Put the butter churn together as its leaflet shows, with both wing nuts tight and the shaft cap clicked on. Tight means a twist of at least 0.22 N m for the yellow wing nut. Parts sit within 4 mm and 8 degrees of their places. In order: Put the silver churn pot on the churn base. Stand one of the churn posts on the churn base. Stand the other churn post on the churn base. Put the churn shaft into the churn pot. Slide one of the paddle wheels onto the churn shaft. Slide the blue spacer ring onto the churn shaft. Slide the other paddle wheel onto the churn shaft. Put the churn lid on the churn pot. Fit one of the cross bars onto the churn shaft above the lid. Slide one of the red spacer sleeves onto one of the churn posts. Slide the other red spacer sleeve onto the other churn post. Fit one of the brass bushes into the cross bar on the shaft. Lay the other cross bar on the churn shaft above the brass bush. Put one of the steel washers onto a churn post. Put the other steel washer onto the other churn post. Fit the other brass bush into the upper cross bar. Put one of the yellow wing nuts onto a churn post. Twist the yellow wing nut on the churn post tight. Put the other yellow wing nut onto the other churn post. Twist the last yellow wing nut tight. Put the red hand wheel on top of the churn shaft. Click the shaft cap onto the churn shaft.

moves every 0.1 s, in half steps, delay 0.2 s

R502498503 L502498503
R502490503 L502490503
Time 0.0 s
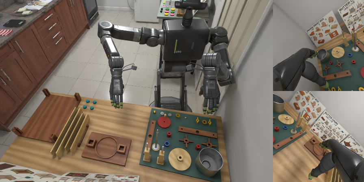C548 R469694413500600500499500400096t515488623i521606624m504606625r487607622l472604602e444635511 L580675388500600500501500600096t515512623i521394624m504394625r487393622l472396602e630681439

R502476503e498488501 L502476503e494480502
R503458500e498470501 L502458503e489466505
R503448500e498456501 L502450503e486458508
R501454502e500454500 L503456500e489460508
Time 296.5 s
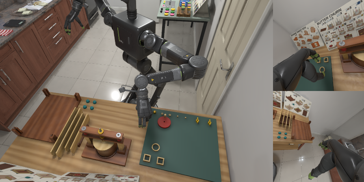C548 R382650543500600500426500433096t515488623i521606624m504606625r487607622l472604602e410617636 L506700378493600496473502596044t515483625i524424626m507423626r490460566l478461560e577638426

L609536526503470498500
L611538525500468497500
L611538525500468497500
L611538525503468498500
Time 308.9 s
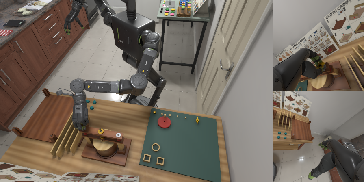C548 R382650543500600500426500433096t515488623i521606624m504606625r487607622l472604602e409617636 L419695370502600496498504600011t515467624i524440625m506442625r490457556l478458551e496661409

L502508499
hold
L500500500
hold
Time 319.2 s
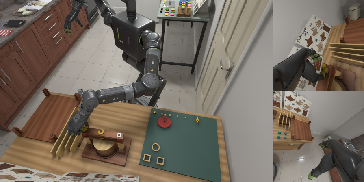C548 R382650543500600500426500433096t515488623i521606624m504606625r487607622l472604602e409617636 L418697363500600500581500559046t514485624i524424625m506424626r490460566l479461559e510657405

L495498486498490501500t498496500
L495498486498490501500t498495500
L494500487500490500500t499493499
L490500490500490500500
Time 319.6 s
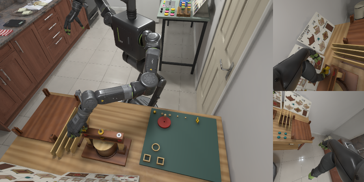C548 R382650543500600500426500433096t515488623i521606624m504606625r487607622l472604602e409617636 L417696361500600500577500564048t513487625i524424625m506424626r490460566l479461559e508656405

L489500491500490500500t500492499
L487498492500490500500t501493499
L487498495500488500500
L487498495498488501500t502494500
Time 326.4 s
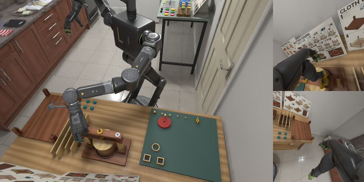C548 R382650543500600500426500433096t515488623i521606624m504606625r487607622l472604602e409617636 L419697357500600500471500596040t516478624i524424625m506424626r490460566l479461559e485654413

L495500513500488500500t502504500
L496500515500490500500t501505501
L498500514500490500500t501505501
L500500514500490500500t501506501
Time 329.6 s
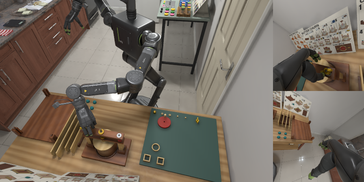C548 R382650543500600500426500433096t515488623i521606624m504606625r487607622l472604602e409617636 L427697364500600500453500589044t513483625i524424625m506424626r490460566l479461559e491655410

L506498484t501495499
L501498484
L500498486
L498498484t502497500
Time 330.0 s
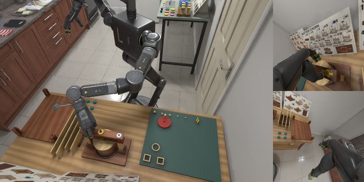C548 R382650543500600500426500433096t515488623i521606624m504606625r487607622l472604602e409617636 L428697361500600500453500588043t513482624i524424625m506424626r490460566l479461559e491655410

L497498485
L494498487t503497500
L492498489
L491498491t504497500
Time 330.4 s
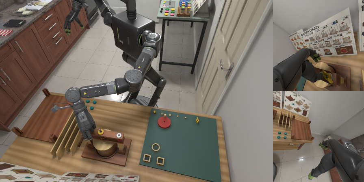C548 R382650543500600500426500433096t515488623i521606624m504606625r487607622l472604602e409617636 L427697358500600500453500589043t513482624i524424625m506424626r490460566l479461559e489655411

L491498491
L490500493t505498500
L488500494
L488500496
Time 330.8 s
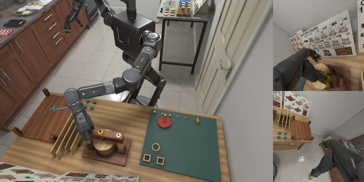C548 R382650543500600500426500433096t515488623i521606624m504606625r487607622l472604602e409617636 L425697357500600499453500588042t514481624i524424625m506424626r490460566l479461559e486654412

L487500499t504500500
L487500499
L487500499t503502500
L487500502
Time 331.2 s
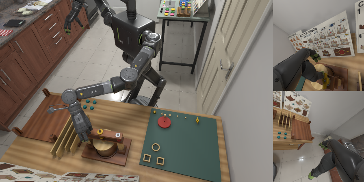C548 R382650543500600500426500433096t515488623i521606624m504606625r487607622l472604602e409617636 L423697357500600499453500588041t515480624i524424625m506424626r490460566l479461559e483653414

L488500504t503503501
L487500506t503503501
L489500508t503504501
L490500510
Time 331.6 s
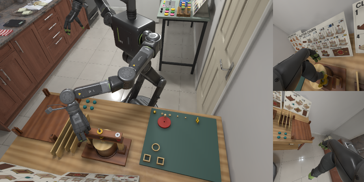C548 R382650543500600500426500433096t515488623i521606624m504606625r487607622l472604602e409617636 L421697357500600499453500588042t516480624i524424625m506424626r490460566l479461559e480653415

L493498510t502504500
L493498510t501504500
L494500512t501505500
L495500513
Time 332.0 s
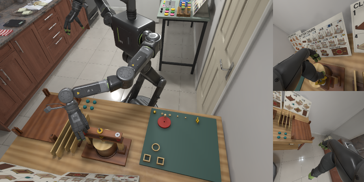C548 R382650542500600500426500433096t515488623i521606624m504606625r487607622l472604602e409617636 L419697359500600499453500588042t516481624i524424625m506424626r490460566l479461559e479653416

L496500515t500505500
L499500516t500505500
L502500516t500506500
L502500516
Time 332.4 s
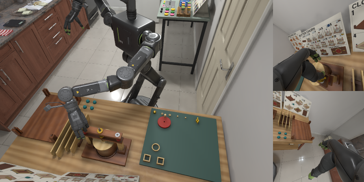C548 R382650542500600500426500433096t515488623i521606624m504606625r487607622l472604602e409617636 L418697361500600499453501588043t516481624i524424625m506424626r490460566l479461559e479654416

L503500515
L506500515t498506501
L508500514e510498493
L510500515
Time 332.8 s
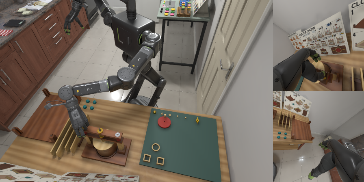C548 R382650542500600500426500433096t515488623i521606624m504606625r487607622l472604602e409617636 L418697363500600499453501588043t518482624i524424625m506424626r490460566l479461559e481654415

L512500514t496506500
L514500512
L517500510t494505500
L517500507t494503499
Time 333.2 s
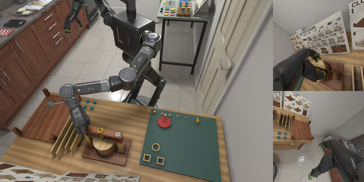C548 R382650542500600500426500433096t515488623i521606624m504606625r487607622l472604602e409617636 L419697366500600499453501588046t518485625i524424625m506424626r490460566l479461559e483654414

L518500504t494502499
L517498503t495501499
L517498503t495500500
L518498502t495499500
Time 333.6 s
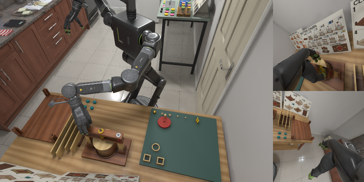C548 R382650542500600500426500433096t515488623i521606624m504606625r487607622l472604602e409617636 L422698367500600499453501588048t516487624i524424625m506424626r490460566l479461559e486655412

L519498499t495498500
L520498498t495497500
L519498496t494496499
L520500493t494494499
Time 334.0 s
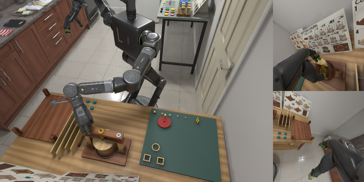C548 R381650543500600500426500433096t515488623i521606624m504606625r487607622l472604602e409617636 L423697367500600499453500588049t517488625i524424625m506424626r490460566l479461559e488655411

L522500489t493493499
L504498502t492491499
Lt491489499
Lt491488498
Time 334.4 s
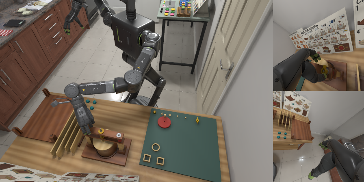C548 R381650543500600500426500433096t515488623i521606624m504606625r487607622l472604602e410617636 L424697367499600499453500588050t518489625i524424625m506424626r490460566l479461559e489656411

Lt492491498
Lt492491498
Lt492491498
L509502499
L501506502t492491498
L493512505
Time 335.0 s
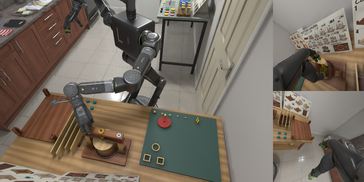C548 R381650543500600500426500433096t515488623i521606624m504606625r487607622l472604602e410617636 L423697367499600499453500588045t515484624i524424625m506424626r490460566l479461559e488656411

L489514505
L489514505
Lt498498500
L500504500t500500501
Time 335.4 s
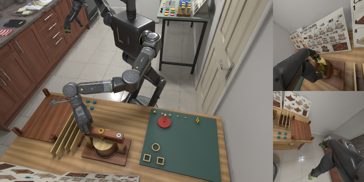C548 R382650543500600500426500433096t515488623i521606624m504606625r487607622l472604602e409617636 L421699369500600500453500588039t510478623i524424625m506424626r490460566l479461559e485656413

Lt502502501
Lt503502501
Lt503503501
Lt503503501
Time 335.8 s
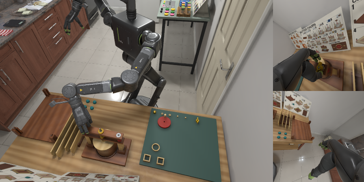C548 R382650543500600500426500433096t515488623i521606624m504606625r487607622l472604602e409617636 L420700369500600499453500588039t510478624i524424625m506424626r490460566l479461559e485657413

Lt503503500
Lt502502500
L503498500500492500500t501504500i500498500m500498500
L501498502500480500500m500498499
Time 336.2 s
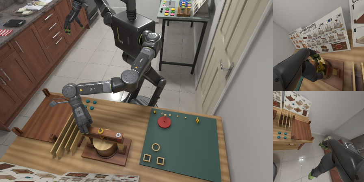C548 R382650543500600500426500433096t515488623i521606624m504606625r487607622l472604602e409617636 L420700369500600499453501588043t514481624i524424625m506423626r490460566l479461559e485657413

L500498503500470500500
L498498501500466500500
L498498501500462500500
L501498502500460500500
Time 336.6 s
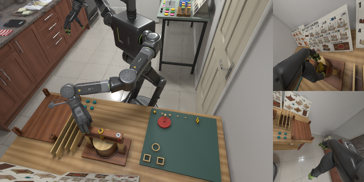C548 R382650543500600500426500433096t515488623i521606624m504606625r487607622l472604602e409617636 L420700369500600500439500579048t515485625i524422625m506421625r490460566l479461559e479656416

L500498503500462500500
L501498502500462500500
L501498502500468500500
L500498500500478500500
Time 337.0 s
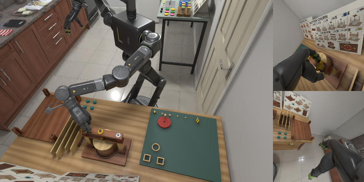C548 R382650543500600500426500433096t515488623i521606624m504606625r487607622l472604602e409617636 L420700369500600500422500563048t515485625i524422625m506421625r490460566l479461559e468654423

L503498500500484500500e435470568
L506498501500488500500e443470565
hold
L506498501
